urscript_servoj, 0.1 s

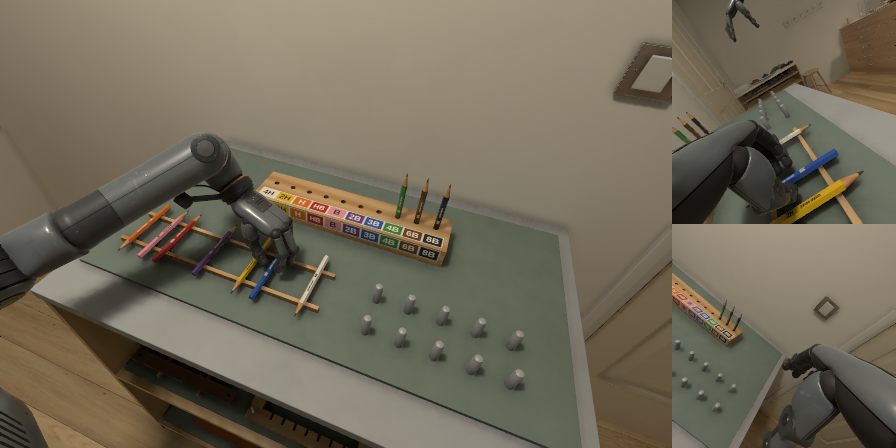R joints 51 92 -31 119 92 -66 22, 565 -279 333, 0 1 -100, 92 38 0, 96, tips 17 -13 122, 29 106 123, 6 107 125, -18 107 121. L joints 5 40 -1 109 86 -85 -48, 471 236 41, -10 -22 -97, -33 93 -18, 20, tips 17 -29 123, 25 -65 124, 6 -65 125, -13 -40 67. Torso joints 643. Base. Camera 209 -131 562, 56 46 -69, 66 -75 4
servoj([0.8877, 1.6086, -0.5465, 2.0685, 1.6034, -1.1557, 0.3823]) # right
rq_move(0) # right
set_thumb([0.017, -0.013, 0.122]) # right
set_index([0.029, 0.106, 0.123]) # right
set_middle([0.006, 0.107, 0.125]) # right
set_ring([-0.018, 0.107, 0.121]) # right
servoj([0.0791, 0.6974, -0.0258, 1.8958, 1.4930, -1.4828, -0.8366]) # left
rq_move(202) # left
set_thumb([0.017, -0.029, 0.123]) # left
set_index([0.025, -0.065, 0.124]) # left
set_middle([0.006, -0.065, 0.125]) # left
set_ring([-0.013, -0.040, 0.067]) # left
set_torso([0.643])
set_base([0.000, 0.000, 0.0000])

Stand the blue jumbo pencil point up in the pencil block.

servoj([0.0764, 0.6928, -0.0327, 1.8853, 1.4860, -1.4751, -0.8500]) # left
rq_move(203) # left
set_ring([-0.013, -0.040, 0.066]) # left
set_base([0.000, 0.000, -0.0003])
